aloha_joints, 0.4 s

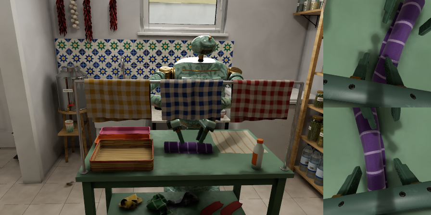R joints 78 41 -71 86 119 -97 -19, 549 -182 81, 1 35 -94, 100 -1 0, 70. L joints 78 -5 -61 54 95 -99 -4, 582 -90 86, 6 -35 -94, -100 -8 -4, 33. Torso joints 301. Base. Camera 1637 -348 596, -95 5 -30, 5 100 2
[1.365, -0.088, -1.073, 0.948, 1.665, -1.726, -0.076, 0.30, 1.370, 0.720, -1.232, 1.509, 2.076, -1.687, -0.330, 0.64, 0.301, 0.000, 0.000, 0.000]

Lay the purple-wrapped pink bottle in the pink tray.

[1.344, 0.077, -1.100, 1.252, 1.653, -1.778, 0.193, 0.39, 1.375, 0.749, -1.292, 1.713, 1.843, -1.641, -0.108, 0.61, 0.301, 0.000, 0.000, 0.000]
